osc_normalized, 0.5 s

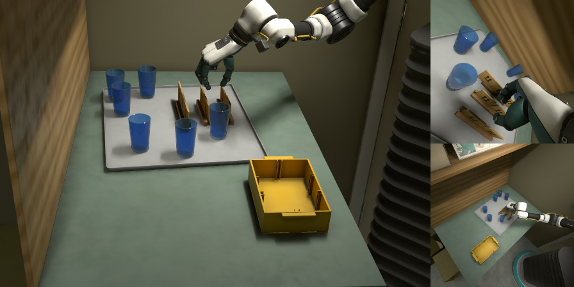R 448 -538 110, -14 -17 -97, 81 -59 -2, 28, tips 15 24 125, 24 66 125, 6 67 126, -10 40 66, -21 39 60. Base. Camera 1599 365 756, -69 -53 -50, -63 77 4

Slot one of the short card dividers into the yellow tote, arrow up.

[0.026, -0.125, -0.076, -0.027, 0.019, -0.082, 0.54, 0.000, 0.005, -0.003, -0.003, -0.016, -0.003, 0.000, -0.009, 0.001, 0.000, 0.000, 0.000, 0.000, 0.000, 0.000, 0.000, 0.000, 0.000]
